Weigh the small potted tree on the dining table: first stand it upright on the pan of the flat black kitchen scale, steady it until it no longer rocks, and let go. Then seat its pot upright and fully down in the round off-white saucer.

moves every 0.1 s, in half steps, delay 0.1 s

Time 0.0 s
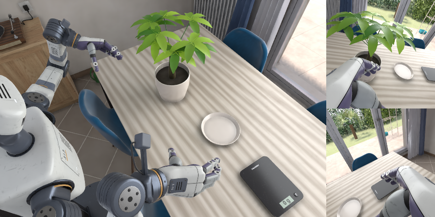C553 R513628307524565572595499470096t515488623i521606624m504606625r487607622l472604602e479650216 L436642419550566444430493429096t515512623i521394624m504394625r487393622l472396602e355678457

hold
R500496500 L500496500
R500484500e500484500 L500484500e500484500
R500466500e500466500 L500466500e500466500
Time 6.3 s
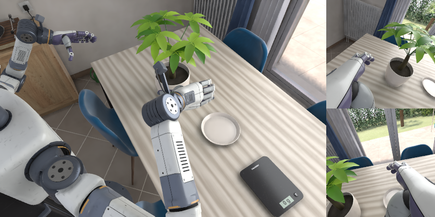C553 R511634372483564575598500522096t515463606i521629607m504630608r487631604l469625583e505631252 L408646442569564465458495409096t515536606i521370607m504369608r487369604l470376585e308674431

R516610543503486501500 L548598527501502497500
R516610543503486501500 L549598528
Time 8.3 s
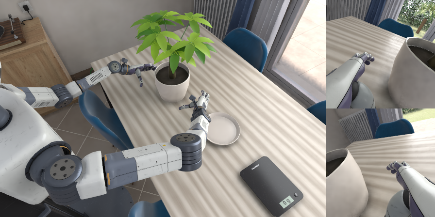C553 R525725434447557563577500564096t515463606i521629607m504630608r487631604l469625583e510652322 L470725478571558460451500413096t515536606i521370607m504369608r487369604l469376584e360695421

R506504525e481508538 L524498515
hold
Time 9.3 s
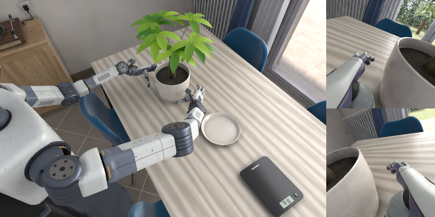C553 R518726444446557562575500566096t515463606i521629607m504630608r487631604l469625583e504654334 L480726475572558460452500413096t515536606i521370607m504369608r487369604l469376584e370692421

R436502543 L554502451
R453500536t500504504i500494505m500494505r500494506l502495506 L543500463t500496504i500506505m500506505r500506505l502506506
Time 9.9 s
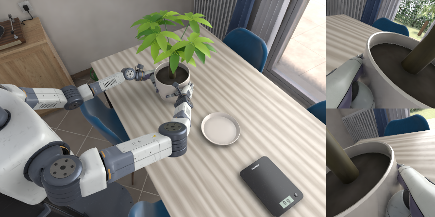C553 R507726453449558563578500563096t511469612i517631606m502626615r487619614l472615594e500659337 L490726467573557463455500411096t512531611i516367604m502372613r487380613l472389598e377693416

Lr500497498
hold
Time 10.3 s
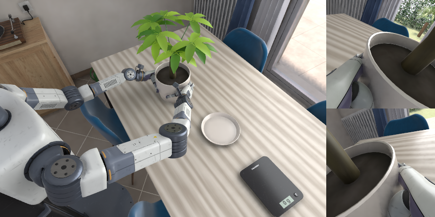C553 R507726453448557564578501562096t511467609i516631606m502626612r487621613l472617592e500660337 L491726466574555463455499411096t511533609i516367604m502372611r487377611l472383592e377693415

R461482521 L531484465
R461464521 L531466467
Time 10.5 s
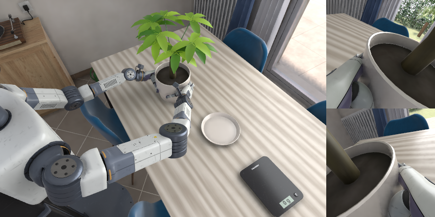C553 R507726453448557564578501562096t510467609i516631606m502626612r487621613l472617592e500660337 L491726466574555462455499410096t511533609i516367604m502371611r487377611l472383592e377693415

R461442521 L531442467
R460420527 L534420474
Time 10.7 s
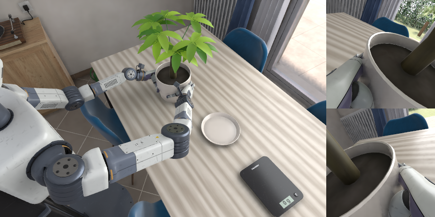C553 R508724453448556564578502562096t509467609i516631606m502626612r487621613l472617592e501659336 L492724466574555462455498411096t511533609i516367604m502371611r487377611l472382592e377694415

R466410538 L539412483
R469424541 L541426489
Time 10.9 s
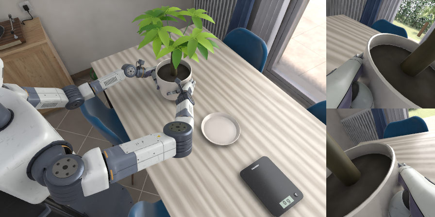C553 R509718454447555565578502562096t509466608i516631606m502627612r487621613l472617592e503655335 L493717467574555462455498411096t511534609i516367603m502371610r487377611l472382592e377693416

R465452536 L536454482
hold
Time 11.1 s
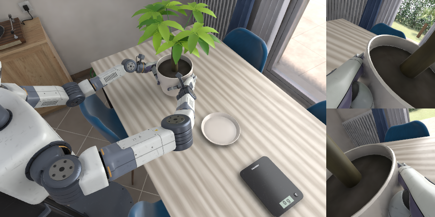C553 R510712456447555565578502562096t509466608i516631606m502627612r487621613l472617592e503649338 L494712469575554462455498411096t511534609i516366603m502371610r487377611l472382592e378690418

R456482520
hold
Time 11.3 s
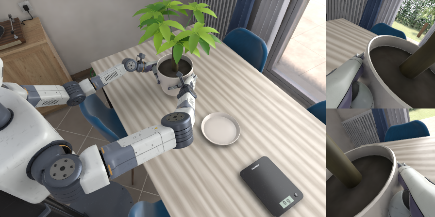C553 R511712457447555564578503562096t509466608i515632605m502627612r487621613l472617592e503647338 L494712470574555461455498411096t511534609i516366603m502370610r487377611l472382592e379689418

hold
L527482466 B498495497
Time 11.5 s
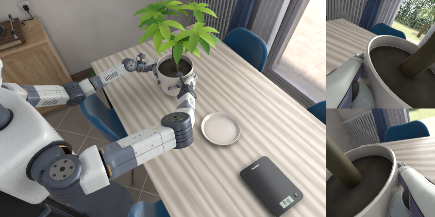C553 R511712456447555565578502562096t509466608i515632605m502627612r487621613l472617592e503647338 L494712469574555461455498411096t511534609i516366603m502370610r487377611l472382592e379689418

B495487491
B491477485
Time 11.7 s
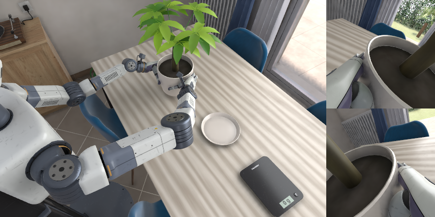C553 R512712455448556565579502562096t509466608i515632605m502627612r487621613l472617592e503647338 L495712468574554461455498411096t511534609i516366603m502370610r487377611l472382592e379689418

B487467479
B484458474
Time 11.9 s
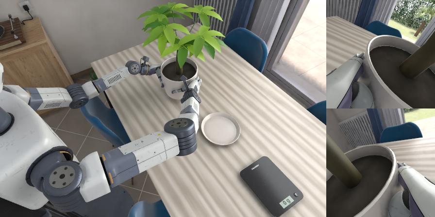C553 R518712447449556566580503560096t509466608i515632605m502627612r487621613l472617592e506647331 L502712460573554459453497412096t511534609i516366603m502370610r487377611l472382592e384689414

B482451469
B482445465
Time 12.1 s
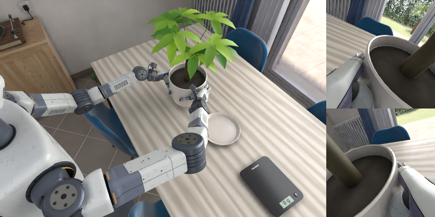C553 R529712431452555568583502556096t509466608i515632605m502627612r487621613l472617592e511647318 L513712445571554456449498414096t511534609i516366603m502370610r487377611l472382592e392689405

B482439463
B482436461
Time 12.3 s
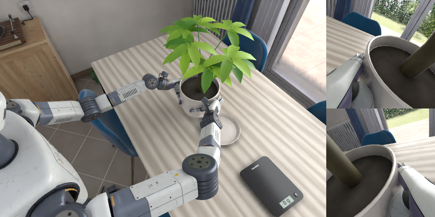C553 R542712412456555571586502552096t509466608i515632605m502627612r487621613l472617592e518647300 L527712427569554452444498417096t511534609i516366603m502370610r487377611l472382592e404689394

B484434460
B486434460
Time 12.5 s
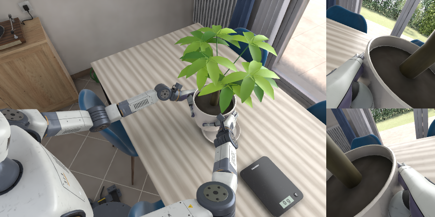C553 R556712390460555573589503546096t509466608i515632605m502627612r487621613l472617592e525647280 L543712405566555448439498420096t511534609i516366603m502370610r487377611l472382592e416689380

B488434461
B491438463
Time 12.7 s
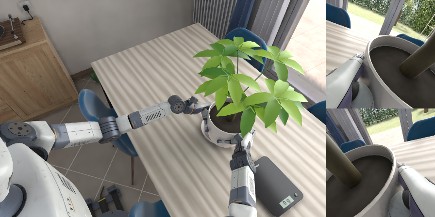C553 R570712367465555575591502541096t509466608i515632605m502627612r487621613l472617592e532647259 L557712383563555444435498424096t511534609i516366603m502370610r487377611l472382592e430689366

B493443465
B495449469
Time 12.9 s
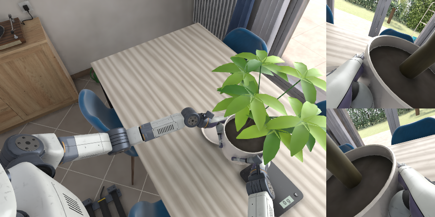C553 R582712346469555577593503536096t509466608i515632605m502627612r487621613l472617592e538647240 L570712363559555441431498428096t511534609i516366603m502370610r487377611l472382592e442689352

B497456474
B498465480
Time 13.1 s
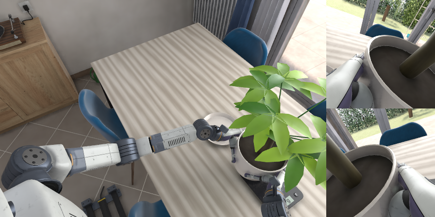C553 R591712329472555579595503532096t509466608i515632605m502627612r487621613l472617592e543647224 L580712346557555439427498431096t511534609i516366603m502370610r487377611l472382592e452689341

B499475485
B500485491
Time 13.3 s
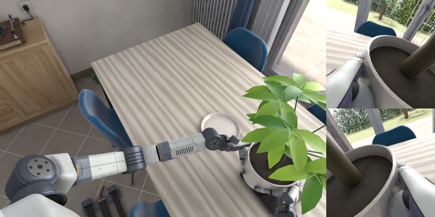C553 R597712317474555580596503529096t509466608i515632605m502627612r487621613l472617592e546647213 L587712335555555437426498433096t511534609i516366603m502370610r487377611l472382592e459689332

hold
hold
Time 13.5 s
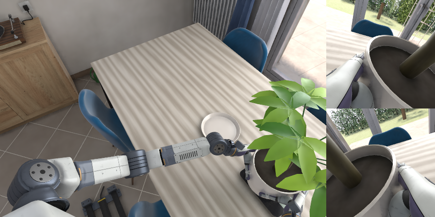C553 R599712313475555580596503528096t509466608i515632605m502627612r487621613l472617592e547647208 L589712331554555437425498434096t511534609i516366603m502370610r487377611l472382592e462689329

hold
hold
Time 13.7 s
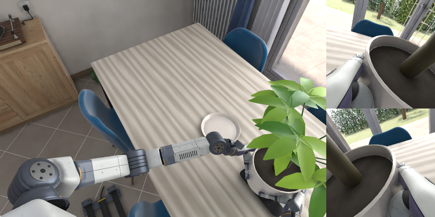C553 R599712315475555580596502528096t509466608i515632605m502627612r487621613l472617592e547647208 L588712333554555436425498434096t511534609i516366603m502370610r487377611l472382592e462689329

hold
R489498537 L535496459509510501500 B500500500
